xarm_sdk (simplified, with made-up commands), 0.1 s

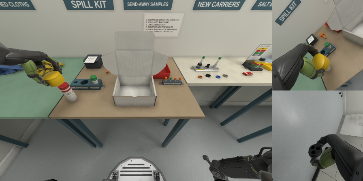R 29 -489 415, -57 29 -77, -16 -96 -23, 43, tips 16 17 124, 23 75 125, 6 75 125, -10 43 56, -22 42 51. L 398 335 1030, 11 -2 -99, -98 16 -11, 50, tips 16 -14 124, 23 -80 125, 6 -78 126, -10 -43 56, -22 -42 51. Base. Head 0 46. Camera 100 0 1259, 70 0 -72, 0 -100 0
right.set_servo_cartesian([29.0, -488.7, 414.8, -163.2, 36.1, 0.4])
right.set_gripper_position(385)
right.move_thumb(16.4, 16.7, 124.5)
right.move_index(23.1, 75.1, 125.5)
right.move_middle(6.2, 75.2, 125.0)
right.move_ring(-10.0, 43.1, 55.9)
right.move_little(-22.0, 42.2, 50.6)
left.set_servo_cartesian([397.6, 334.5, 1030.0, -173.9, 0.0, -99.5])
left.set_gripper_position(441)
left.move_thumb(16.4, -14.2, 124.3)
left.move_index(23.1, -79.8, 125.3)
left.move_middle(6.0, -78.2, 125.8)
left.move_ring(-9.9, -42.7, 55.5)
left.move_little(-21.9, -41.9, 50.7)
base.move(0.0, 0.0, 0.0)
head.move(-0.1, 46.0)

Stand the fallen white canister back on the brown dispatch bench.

right.set_servo_cartesian([42.0, -523.4, 453.9, -162.0, 34.9, 2.0])
right.set_gripper_position(254)
right.move_thumb(16.3, 37.7, 120.5)
right.move_index(22.6, 64.1, 123.5)
right.move_middle(5.9, 64.9, 122.1)
right.move_ring(-10.1, 43.3, 55.8)
right.move_little(-21.4, 41.3, 51.0)
left.set_servo_cartesian([397.5, 334.6, 1030.0, -173.9, -0.1, -99.5])
left.set_gripper_position(309)
left.move_thumb(16.9, -32.2, 121.2)
left.move_index(22.7, -70.5, 124.2)
left.move_middle(6.0, -70.0, 124.1)
left.move_ring(-10.1, -42.5, 55.7)
left.move_little(-21.4, -41.5, 51.1)
head.move(-0.2, 46.0)
